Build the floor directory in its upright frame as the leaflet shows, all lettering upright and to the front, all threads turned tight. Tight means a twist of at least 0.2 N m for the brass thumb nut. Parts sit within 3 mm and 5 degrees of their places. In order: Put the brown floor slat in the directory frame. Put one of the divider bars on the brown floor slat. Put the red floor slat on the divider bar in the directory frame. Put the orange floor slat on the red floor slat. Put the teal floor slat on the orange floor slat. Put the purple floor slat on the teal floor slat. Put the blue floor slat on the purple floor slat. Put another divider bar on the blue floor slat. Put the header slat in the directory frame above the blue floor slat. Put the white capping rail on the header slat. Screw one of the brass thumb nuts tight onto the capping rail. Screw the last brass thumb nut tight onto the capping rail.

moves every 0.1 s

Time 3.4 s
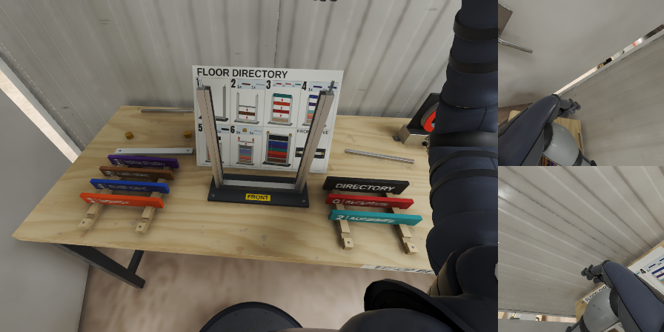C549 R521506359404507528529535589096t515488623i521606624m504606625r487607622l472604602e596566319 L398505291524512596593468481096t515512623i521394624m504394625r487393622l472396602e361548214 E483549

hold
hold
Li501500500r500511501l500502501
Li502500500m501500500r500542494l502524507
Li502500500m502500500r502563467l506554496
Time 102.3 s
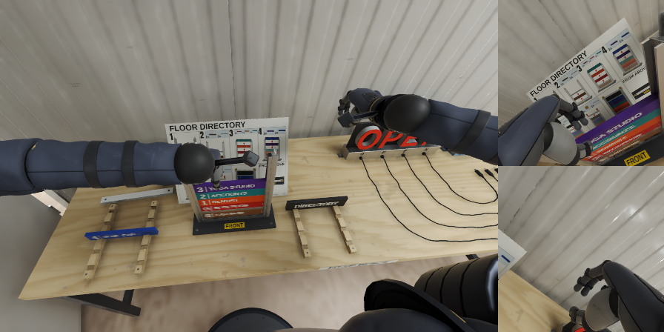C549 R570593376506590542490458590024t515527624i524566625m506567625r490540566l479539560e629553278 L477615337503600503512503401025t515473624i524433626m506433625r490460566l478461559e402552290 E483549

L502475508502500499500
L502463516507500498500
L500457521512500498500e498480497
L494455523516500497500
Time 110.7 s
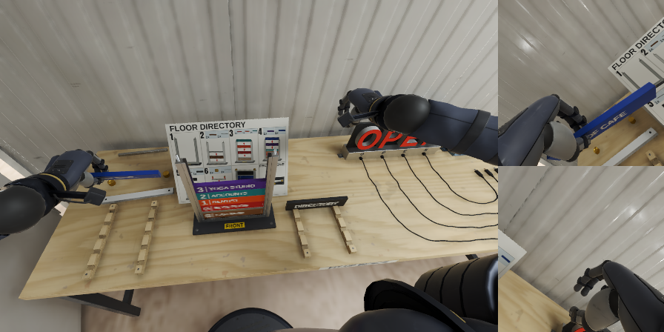C549 R570593376506590542490458590024t515527624i524566625m506567625r490540566l479539560e629553278 L403606333486591540507541409006t515464624i523443626m505443625r490466565l479459552e362553230 E483549

L526453514501501498500e505479522
L529454512501501497500e505479521
L531454509501501496500e507478521
L534457505501501496500
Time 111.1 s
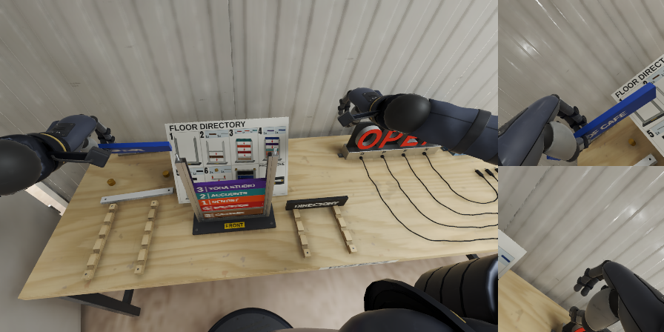C549 R570592376506590542490458590024t515527624i524566625m506567625r490540566l479539560e629553278 L417583339491590542507543410006t515464624i523443626m505443625r490466565l479459552e364544239 E483549

L538460502500501496500
L543467498499501496500
L548475495498501495500
L551485495493501495500e521478536
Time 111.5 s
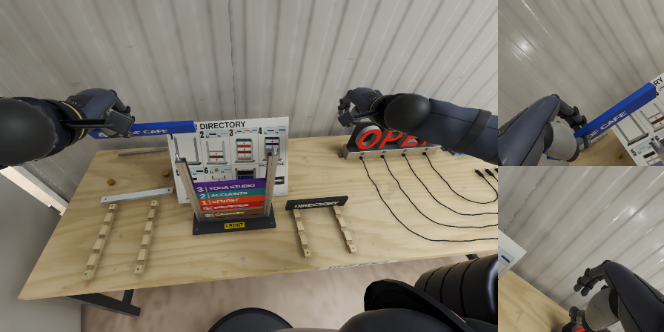C549 R570592376506590542490458590024t515527624i524566625m506567625r490540566l479539560e629553278 L437571337498592540509540409006t515464624i523443626m505443625r490466565l479459552e369536251 E483549

L553493496488501495500e528474540
L552498499484501496500
L550503501482500498500
L549507503481500500500
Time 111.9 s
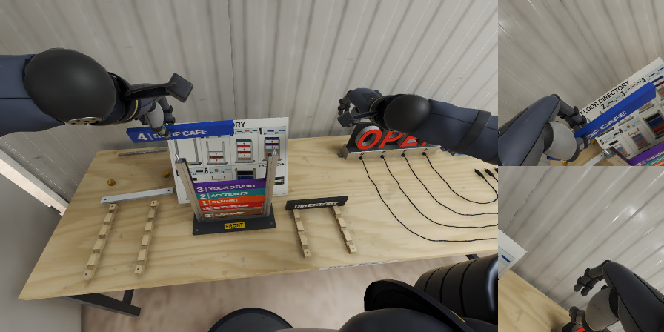C549 R570592376506590542490458590024t515527624i524566625m506567625r490540566l479539560e629553278 L456571336502598520510520402006t515464624i523443626m505443625r490466565l479459552e383526268 E483549

L549510503482501501500
L546511502487501501500e544493534
L539513502492500501500e537496526
L525513501496500500500e524501517
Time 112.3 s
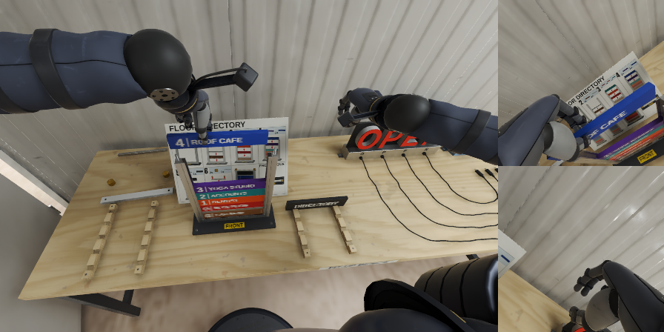C549 R570593376506590542490458590024t515527624i524566625m506567625r490540566l479539560e629553278 L476577336500600499509499400006t515464624i523443626m505443625r490466565l479459552e400523283 E483549

L511513500
L502508500
hold
L499499500500500500500
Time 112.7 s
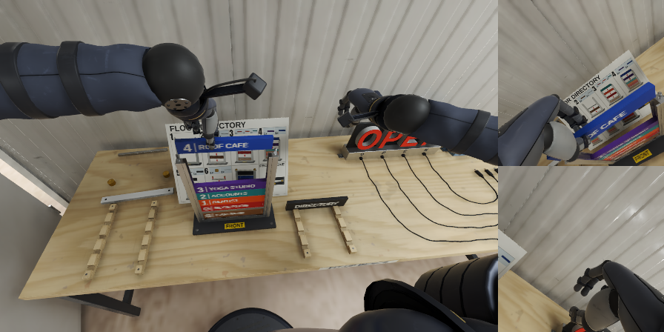C549 R570593376506590542490458590024t515527624i524566625m506567625r490540566l479539560e630553278 L478580337500600499509499400006t515464624i523443626m505443625r490466565l479459552e404525285 E483549

hold
L500500500
L499505500501501498500
L499510500502501496500
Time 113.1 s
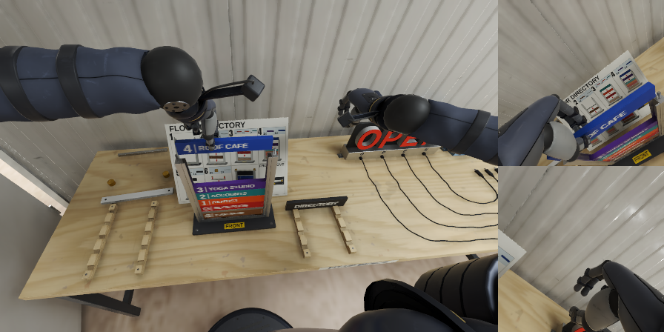C549 R570593376506590542490458590024t515527624i524566625m506567625r490540566l479539560e629553278 L478581337502600499508499400006t515464624i523443626m505443625r490466565l479459552e402526285 E483549

L498512500502502495500
L499512500502502496500
L499510499501501497500
L500508499
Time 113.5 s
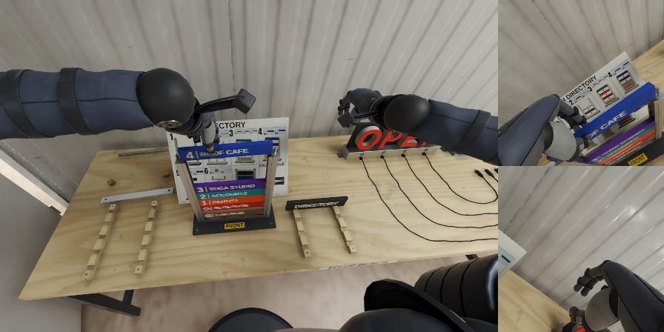C549 R570593376506590542490458590024t515527624i524566625m506567625r490540566l479539560e629553278 L478585337507600501506501400006t515464624i523443626m505443625r490466565l479459552e399530285 E483549

L500506500
L500507500
L500507500
L500506499
